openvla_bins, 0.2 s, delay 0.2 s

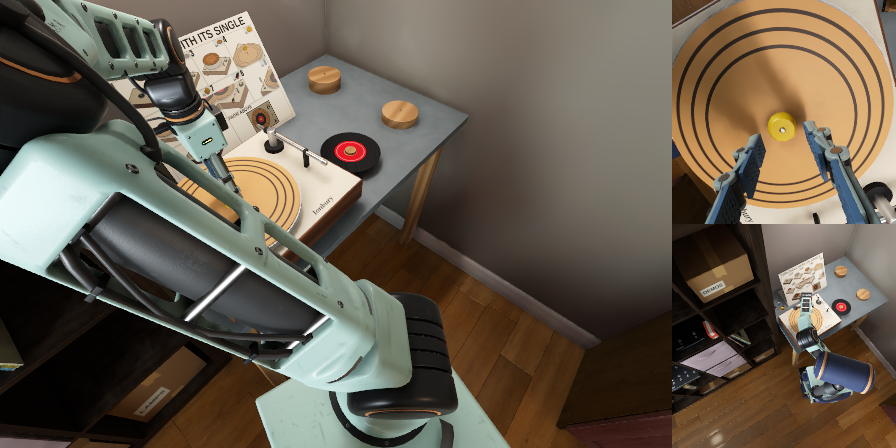R -227 -79 657, 7 54 84, -65 -61 45, 49. Base. Head -29 53. Camera 1441, 0 -60 -80

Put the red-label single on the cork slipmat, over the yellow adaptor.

131 125 126 131 123 125 75 128 128 128 128 128
